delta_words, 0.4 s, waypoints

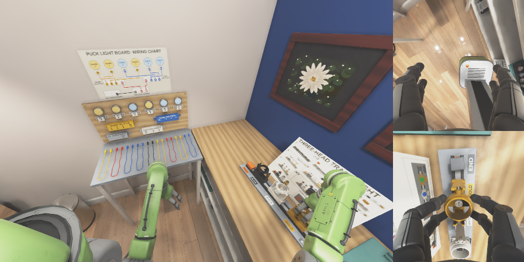R 500 668 239, 1 100 0, -94 0 -34, 43, tips 19 -29 146, 18 30 146, -18 30 146, -18 -29 146. L -160 716 316, 0 100 0, 98 0 -22, 126, tips 18 74 147, 18 -74 147, -18 -74 147, -18 74 147. Base. Camera 794, 0 62 79, 100 0 0

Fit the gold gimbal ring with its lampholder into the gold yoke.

R right 1 up 15 near 1 tipaway 0 open 7t500497500i500503500m500502500r500498500 L right 0 tipaway 0 B500500500
